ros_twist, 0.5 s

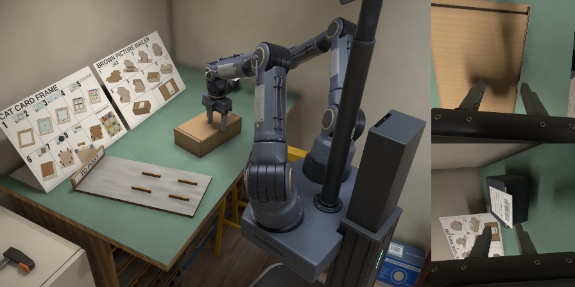R 655 -417 996, 84 27 -46, -45 -10 -89, 38. L 488 -47 968, 1 0 -100, -100 0 -1, 59. Base. Camera -393 897 1803, 56 -59 -58, -73 -68 0

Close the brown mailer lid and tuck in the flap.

right_twist: {linear: {x: 0.017, y: -0.016, z: -0.002}, angular: {x: 0.07, y: 0.02, z: 0.01}}
right_gripper: {position: 0.038}
left_twist: {linear: {x: 0.001, y: -0.001, z: -0.006}, angular: {x: -0.01, y: 0.00, z: 0.00}}
left_gripper: {position: 0.059}
cmd_vel: {linear: {x: 0.000, y: 0.000}, angular: {z: 0.000}}
